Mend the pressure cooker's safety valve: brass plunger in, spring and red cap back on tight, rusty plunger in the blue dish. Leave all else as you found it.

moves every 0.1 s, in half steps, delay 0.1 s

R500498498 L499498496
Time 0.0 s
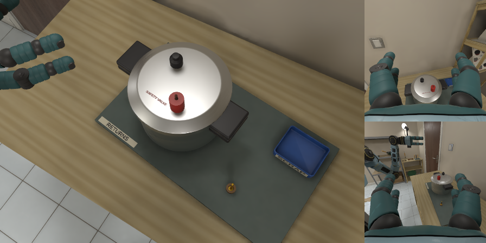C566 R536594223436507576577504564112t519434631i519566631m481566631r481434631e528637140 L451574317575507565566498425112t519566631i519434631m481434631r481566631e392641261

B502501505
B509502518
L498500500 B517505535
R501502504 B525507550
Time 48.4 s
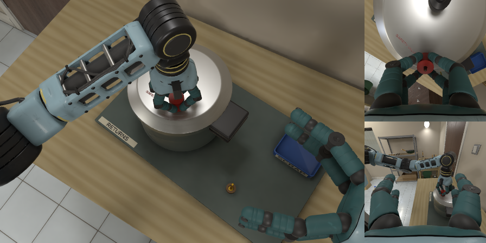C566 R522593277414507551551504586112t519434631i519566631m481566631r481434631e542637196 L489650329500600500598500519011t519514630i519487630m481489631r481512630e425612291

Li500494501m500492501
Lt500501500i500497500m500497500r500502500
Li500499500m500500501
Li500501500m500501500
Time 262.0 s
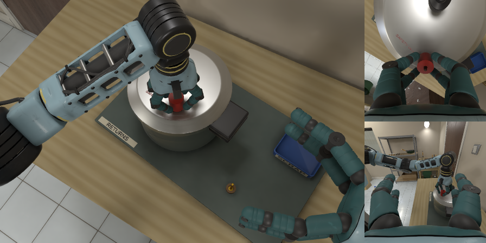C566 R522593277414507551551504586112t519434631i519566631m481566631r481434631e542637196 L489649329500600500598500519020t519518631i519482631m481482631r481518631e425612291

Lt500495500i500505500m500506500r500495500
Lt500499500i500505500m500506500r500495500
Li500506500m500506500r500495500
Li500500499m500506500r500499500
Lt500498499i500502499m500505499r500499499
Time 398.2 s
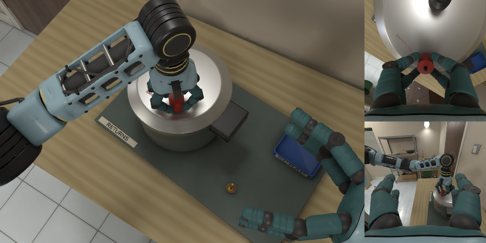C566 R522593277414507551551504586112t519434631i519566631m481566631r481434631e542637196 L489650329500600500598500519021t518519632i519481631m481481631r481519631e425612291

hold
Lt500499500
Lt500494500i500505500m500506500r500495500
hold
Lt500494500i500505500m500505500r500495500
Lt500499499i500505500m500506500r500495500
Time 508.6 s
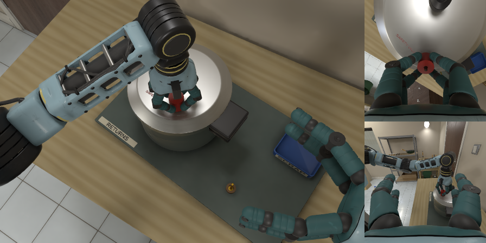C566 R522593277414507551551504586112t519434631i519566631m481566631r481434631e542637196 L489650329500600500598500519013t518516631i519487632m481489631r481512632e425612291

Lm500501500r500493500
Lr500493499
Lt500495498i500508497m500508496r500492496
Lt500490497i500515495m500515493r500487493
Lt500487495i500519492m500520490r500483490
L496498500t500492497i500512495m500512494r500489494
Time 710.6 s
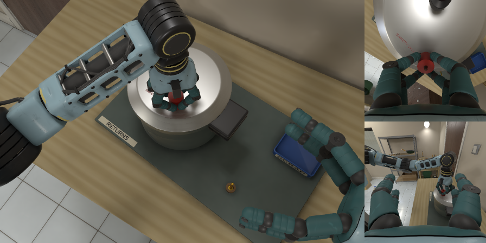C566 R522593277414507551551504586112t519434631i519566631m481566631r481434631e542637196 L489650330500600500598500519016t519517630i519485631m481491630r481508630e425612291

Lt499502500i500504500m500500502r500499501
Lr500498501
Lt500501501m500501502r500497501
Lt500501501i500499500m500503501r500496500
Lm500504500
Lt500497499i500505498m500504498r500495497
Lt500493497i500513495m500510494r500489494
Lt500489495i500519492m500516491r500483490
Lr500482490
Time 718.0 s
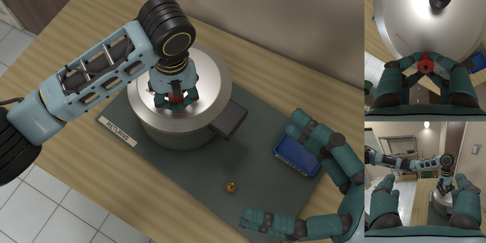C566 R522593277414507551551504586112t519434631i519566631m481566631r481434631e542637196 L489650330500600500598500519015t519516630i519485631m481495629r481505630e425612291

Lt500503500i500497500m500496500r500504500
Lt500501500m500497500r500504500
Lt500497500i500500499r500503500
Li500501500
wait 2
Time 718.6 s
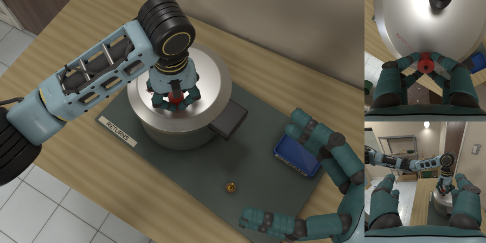C566 R522593277414507551551504586112t519434631i519566631m481566631r481434631e542637196 L489650330500600500598500519016t519516631i519484631m481491630r481509630e425612291

Lr500501501
Lt499497501i500504501m500500502r500498502
Li500504500m500501502r500498501
Lt499501501i500505500r500497501
L496500500i500501500m500504501r500496500
Lm500505500
Lt500493498i500508497m500505497r500494497
Lt500488496i500514494m500511494r500487493
Lt500485494i500519491m500515491r500482490
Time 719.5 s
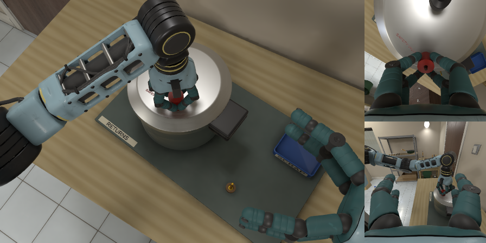C566 R522593277414507551551504586112t519434631i519566631m481566631r481434631e542637196 L489650330500600500598500519011t519514631i519487631m481493631r481506631e425612291

Lt500488495m500516492
L496498500t500488495i500519491m500513493r500486492
Li500518492m500511494r500488493
Lm500512493r500486492
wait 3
Lt499492497i500514495m500509496r500490495
Lt500497499i500505498m500503498r500496498
Lt500501500i500499500m500499500r500501500
Lt500503500i500497500m500497500r500503500
Lt500505500i500495500m500495500r500505500
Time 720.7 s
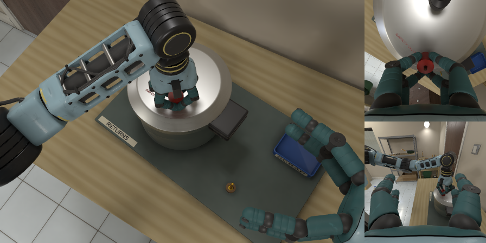C566 R522593277414507551551504586112t519434631i519566631m481566631r481434631e542637196 L489650330500600500598500519014t519515631i519485631m481495629r481505630e425612291

Lt499505500i500495500m500487501r500513501
Lt499505500i500495500m500485502r500516501
Lt499500500i500499500m500486502r500515501
Lt500498500i500501500m500495501
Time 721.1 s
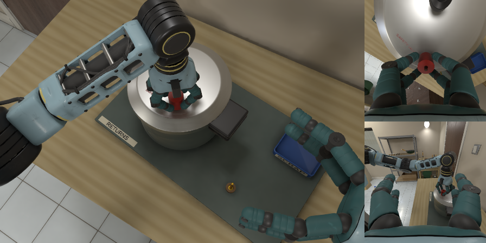C566 R522593277414507551551504586112t519434631i519566631m481566631r481434631e542637196 L489650330500600500598500519024t519520631i519480631m481482631r481519631e425612291

Lm500500501r500501500
Lm500502500r500497500
hold
Lt500496500i500505500m500506500r500496500
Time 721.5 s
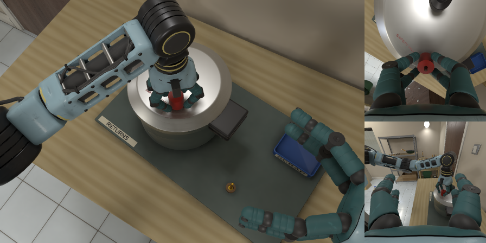C566 R522593277414507551551504586112t519434631i519566631m481566631r481434631e542637196 L489650330500600500598500519020t519518631i519482631m481481631r481519631e425612291

Lr500496500
Lt500495500i500505500m500505500r500496500
Lt500501500i500505500m500506500r500496500
Lt500501500i500505500m500506500r500496500
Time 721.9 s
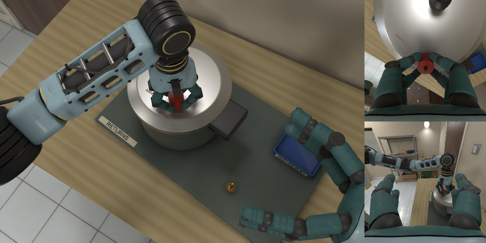C566 R522593277414507551551504586112t519434631i519566631m481566631r481434631e542637196 L489650330500600500598500519012t519515631i519486631m481487631r481515631e425612291

Li500500499m500506500r500496501
Lm500500499r500496500
Lt500496499i500506498m500505498r500496499
Lt500493497i500513495m500510495r500491495
Lt500491497i500516495m500514494r500489495
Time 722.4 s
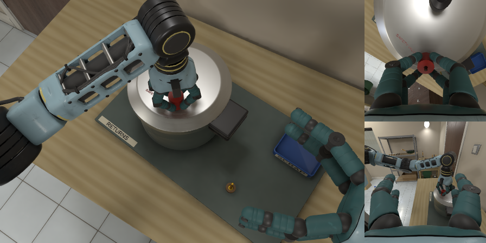C566 R522594277414507551551504586112t519434631i519566631m481566631r481434631e542637196 L489650330500600500598500519010t519514631i519488631m481491631r481512631e425612291

Lt500493497
Lt500493497i500514494m500509496
Lt499492497i500515493r500491496
Lm500508496
Lt499491497i500516493m500510496r500490496
Lt500490496i500518491m500511494r500488494
Lt500489496m500512494
Lr500488494
hold
Lt500495498i500509496m500506497r500494497
Lt500501500i500501500m500500499r500501500
Lt500503500i500498500m500498500r500502500
Lt500504500i500496500m500496500r500504500
hold
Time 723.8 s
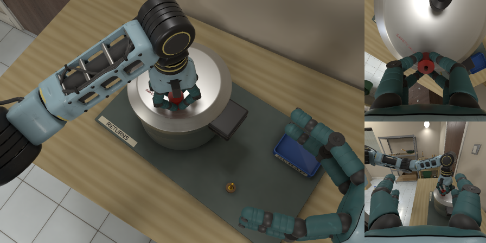C566 R522593277414507551551504586112t519434631i519566631m481566631r481434631e542637196 L489650330500600500598500519012t520516630i519487631m481493630r481511630e425612291

hold
Lt500498500r500502500
Lm500499500r500501500
Lm500499500
hold
Lm500499500
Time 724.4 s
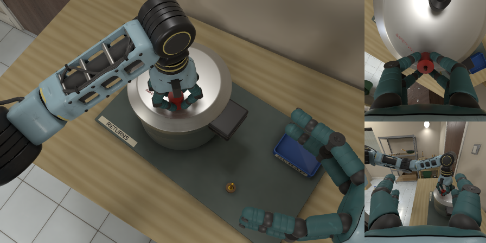C566 R522593277414507551551504586112t519434631i519566631m481566631r481434631e542637196 L489650330500600500598500519015t519516630i519485631m481490630r481514630e425612291

hold
Lt499497501i500505500m500502502r500498502
hold
Lt499501500i500505500m500503501r500497501
Li500500499m500505500r500495500
Lt500496499i500505498m500504498r500496498
Lt500490497i500511495m500509495r500490495
Lt500489496i500515494m500512494r500488494
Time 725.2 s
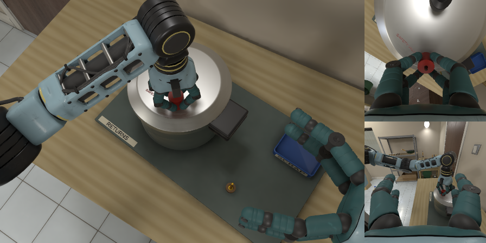C566 R522593277414507551551504586112t519434631i519566631m481566631r481434631e542637196 L489650330500600500598500519012t519515631i519487631m481492631r481511631e425612291

hold
Lt500491497r500492497
Li500514494
hold
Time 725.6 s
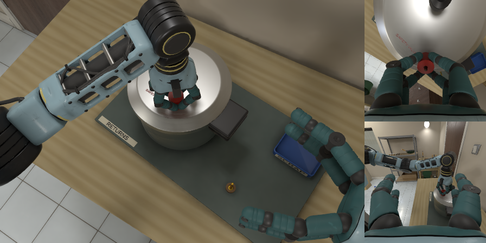C566 R522593277414507551551504586112t519434631i519566631m481566631r481434631e542637196 L489650330500600500598500519009t519513631i519488631m481495630r481509630e425612291

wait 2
Lt499493498i500511496m500507497r500494498
Lt500498499i500504499m500502499r500498499
Lt500501500i500499500m500499500r500501500
Lt500503500i500497500m500497500r500503500
Lt500504500i500495500m500495500r500505500
Lt500504500m500496500
hold
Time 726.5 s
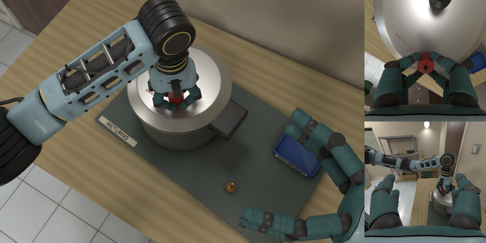C566 R522593277414507551551504586112t519434631i519566631m481566631r481434631e542637196 L489650330500600500598500519018t519518631i519483631m481490630r481513630e425612291

Lt500499500m500498500
Lm500498500
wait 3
Lt499495500i500506500m500503501r500497501
hold
Lt499495500i500506500m500504501r500497501
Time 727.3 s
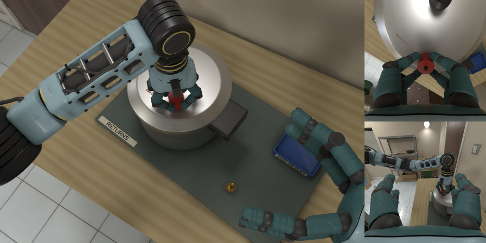C566 R522593277414507551551504586112t519434631i519566631m481566631r481434631e542637196 L489650330500600500598500519014t519515631i519485632m481489631r481513631e425612291

Lt500501500i500506500m500499500r500501500
Lt500495498i500507497m500507497r500494498
L498500498t500491496i500513494m500514493r500487494
Lt500488495i500515492m500516492r500484493
Lm500513494
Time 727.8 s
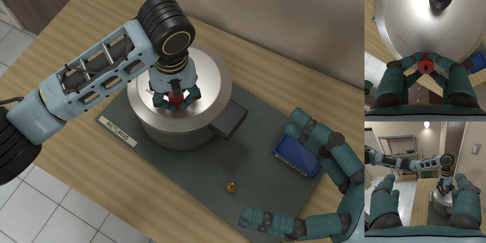C566 R522593277414507551551504586112t519434631i519566631m481566631r481434631e542637196 L489650330500600500598500519008t519513631i519488631m481494630r481509630e425612291

Li500516493r500489495
Lt499489496
Li500517492
Lm500511495
Lr500489495
Lt499489495i500518491m500512494
hold
Lt500494498i500509496m500506497r500494498
Lt500500501i500499500m500499500r500501500
Lt500502500i500498500m500498500r500502500
Lt500504500i500496500m500496500r500504500
Lt500504500m500496500r500504500
Lt500503500i500497500
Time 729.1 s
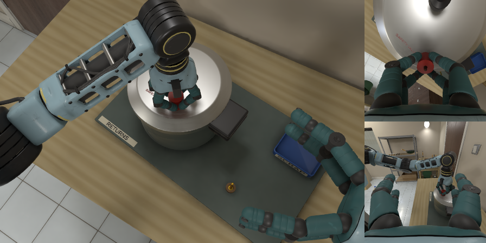C566 R522593277414507551551504586112t519434631i519566631m481566631r481434631e542637196 L489650330500600500598500519015t519516631i519485631m481491630r481510630e425612291

Lt500501500m500497500r500503500
Lt500499500
hold
Lm500499500
hold
Lm500501500
Lt499495500i500505500m500502501r500498501
hold
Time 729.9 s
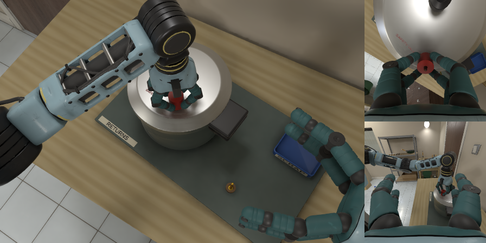C566 R522593277414507551551504586112t519434631i519566631m481566631r481434631e542637196 L489650330500600500598500519016t519515631i519483631m481488630r481514630e425612291

Lt499495500i500506500m500503501r500498501
Lt500501500i500503500m500498501r500496501
Lt500496498i500505498m500504498r500497499
Lt500491496i500511495m500511495r500491496
Lt500487495i500518492m500517492r500485492
Lt500487495i500518492
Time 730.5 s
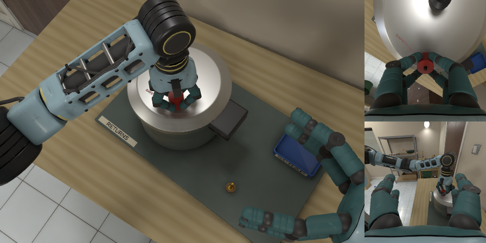C566 R522594277414507551551504586112t519434631i519566631m481566631r481434631e542637196 L489650330500600500598500519009t519512631i519487631m481491630r481510630e425612291

Lt500492497i500512495m500507497r500494497
Lt499492497m500505498
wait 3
Lt499494498i500510496m500504498r500496499
Lt500498499i500503498m500501499r500499499
Lt500501500i500499500m500499500r500501500
Lt500503500i500497500m500497500r500503500
Lt500504500i500496500m500495500r500505500
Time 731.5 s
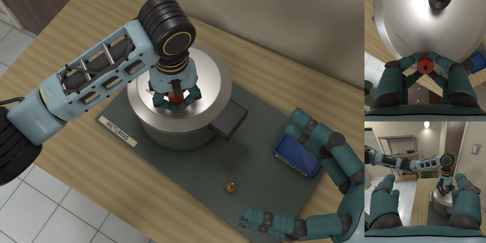C566 R522593277414507551551504586112t519434631i519566631m481566631r481434631e542637196 L489650330500600500598500519012t519514631i519486631m481492630r481509629e425612291

Lm500496500r500504500
Lt500503500m500496500r500503500
Lt500501500r500502500
Lm500499500r500501500
hold
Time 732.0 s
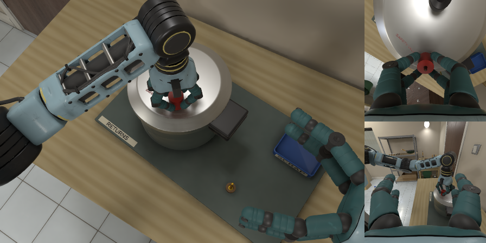C566 R522593277414507551551504586112t519434631i519566631m481566631r481434631e542637196 L489650330500600500598500519019t519518631i519482631m481487629r481514629e425612291

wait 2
Lt499495500i500505500m500501502r500499502
hold
Lt499495500i500505500m500502501r500498501
Lt500501500i500505500m500504500r500496500
Lt500501500i500500499m500505500r500495500
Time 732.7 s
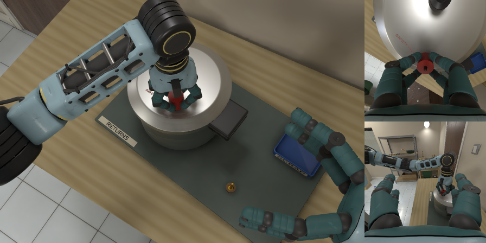C566 R522593277414507551551504586112t519434631i519566631m481566631r481434631e542637196 L489650330500600500598500519013t519515631i519486631m481489632r481512631e425612291

Lt500496498i500505498m500504498r500496498
Lt500490497i500511496m500509496r500491496
Lt500489496i500513495m500511495r500489495
Li500513495
Lm500509496r500492497
Lm500507496r500494497
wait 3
Lt500494498i500510496m500505498r500495498
Lt500498499i500503498m500502499r500498499
Lt500501500i500499500m500499500r500501500
Lt500503500i500497500m500497500r500503500
Lt500504500i500496500m500496500r500504500
Lr500504500
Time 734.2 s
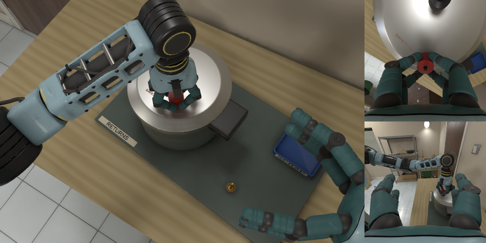C566 R522593277414507551551504586112t519434631i519566631m481566631r481434631e542637196 L489650330500600500598500519014t519515631i519485631m481490630r481510630e425612291

Lm500497500
Lr500502500
hold
Lr500501500
hold
Lr500499500
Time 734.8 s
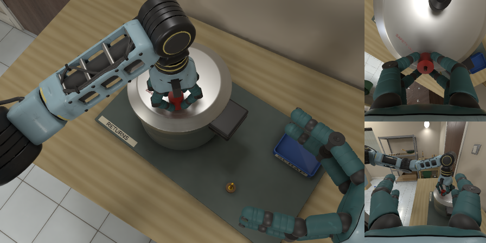C566 R522593277414507551551504586112t519434631i519566631m481566631r481434631e542637196 L489650330500600500598500519019t519517631i519482631m481487630r481514630e425612291

Lt499495500i500505500m500502501r500498501
hold
Lm500502501r500497501
Lt500501500m500504501r500496501
Lt500497499i500505499m500504499r500497499
Lt500492496i500511495m500510495r500491495
Lt500490496i500513494m500511494r500489494
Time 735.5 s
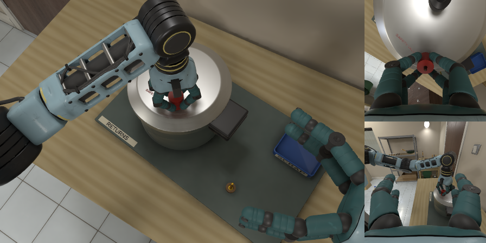C566 R522593277414507551551504586112t519434631i519566631m481566631r481434631e542637196 L489650330500600500598500519012t519514631i519486631m481490631r481511631e425612291

Li500512495m500509496r500491496
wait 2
Li500512495
Lt500494498i500509497m500505498r500495498
Lt500498499i500503499m500502499r500498499
Lt500501500i500499500m500499500r500501500
Lt500503500i500497500m500497500r500503500
Lt500503500i500497500m500497500r500503500
Lr500503500
Lm500498500
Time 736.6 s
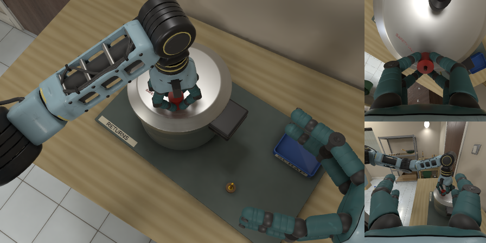C566 R522593277414507551551504586112t519434631i519566631m481566631r481434631e542637196 L489650330500600500598500519017t519517630i519484631m481489630r481512630e425612291

Lt500499500
Lt500499500m500499500r500501500
Lm500499500
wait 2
Lt499497500i500505500m500502501r500499501
Lr500498501
Lt500496501m500503501
Lt500499500i500502499m500501500r500499500
Lt500495498i500509496m500508496r500493497
Lt500491495i500516493m500514493r500486493
Lt500489495i500517492m500516492r500485493
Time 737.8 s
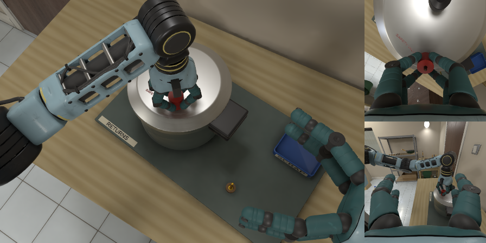C566 R522593277414507551551504586112t519434631i519566631m481566631r481434631e542637196 L489650330500600500598500519010t519513631i519487631m481490630r481510630e425612291

Lt500491497i500515494m500511496r500490496
Lt499493498i500512495m500506498r500495498
Lm500505498
hold
Lt500492497
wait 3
Lt500496499i500506498m500503499r500497499
Lt499500500i500501500m500499500r500501500
Lt500502500i500498500m500498500r500502500
Lt500504500i500496500m500496500r500504500
hold
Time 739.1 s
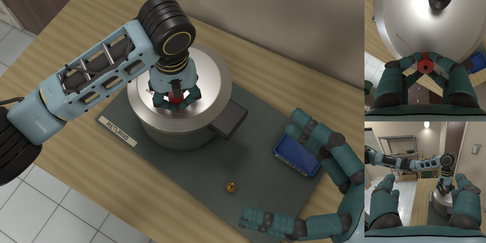C566 R522593277414507551551504586112t519434631i519566631m481566631r481434631e542637196 L489650330500600500598500519014t519515631i519485631m481492629r481510629e425612291

hold
Lt500500499m500498500r500502500
Lt500499500m500498500
Li500501500
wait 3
Lt499496500i500504500m500501502r500499502
hold
Lt500496500i500505500m500502501
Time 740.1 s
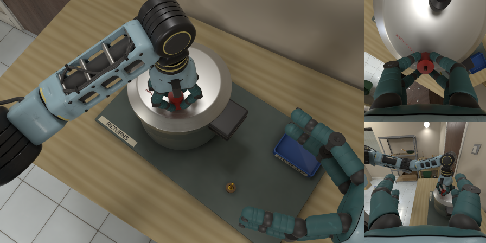C566 R522593277414507551551504586112t519434631i519566631m481566631r481434631e542637196 L489650330500600500598500519012t519514631i519486631m481488631r481512631e425612291

Lt500501500i500499500r500503500
Lt500496498i500507497m500506497r500494497
Lt500491496i500513494m500512494r500487494
Lt500487495i500518492m500517492r500483493
Lt500490496i500514494m500512495r500489496
Lt499493497i500512495m500506497r500495498
